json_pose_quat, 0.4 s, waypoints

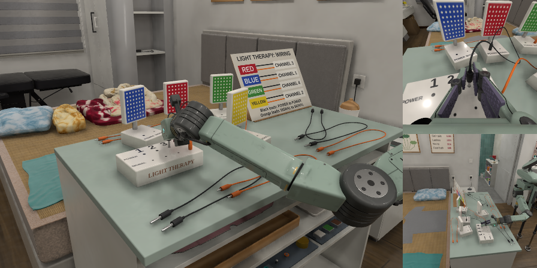R 801 444 940, 87 -26 -43, -27 -96 3, 13. Base. Camera 51 897 1272, 74 -57 -36, -61 -80 1
{"arm": {"position": [0.801, 0.444, 0.940], "rotation": [0.085, 0.837, -0.110, 0.528], "gripper": 0.013}, "base": [0.000, 0.000, 0.000]}

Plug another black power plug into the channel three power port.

{"arm": {"position": [0.795, 0.447, 0.930], "rotation": [0.083, 0.841, -0.111, 0.523], "gripper": 0.000}, "base": [0.000, 0.000, -0.001]}
